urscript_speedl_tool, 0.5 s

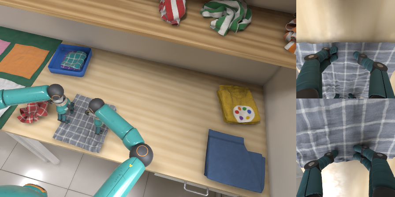R -184 1044 466, -1 100 1, 31 -1 95, 37, tips 0 -27 145, 12 27 146, -12 27 146. L -378 1045 529, 0 100 -2, 32 2 95, 38, tips 0 28 145, 12 -27 146, -12 -27 146. Base. Camera 1842, 5 84 53, 100 -6 0

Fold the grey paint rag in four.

speedl(in_tool([0.000, -0.001, 0.002, 0.00, 0.00, 0.00]), a=5) # right
rq_move(205) # right
set_thumb([0.000, -0.005, 0.004]) # right
set_index([0.000, 0.002, 0.002]) # right
set_middle([0.000, 0.002, 0.002]) # right
speedl(in_tool([0.000, 0.000, 0.002, 0.00, 0.00, 0.00]), a=5) # left
rq_move(221) # left
set_thumb([0.000, -0.012, -0.001]) # left
set_index([0.000, 0.014, -0.002]) # left
set_middle([0.000, 0.012, 0.000]) # left
set_base([0.000, 0.000, 0.000])
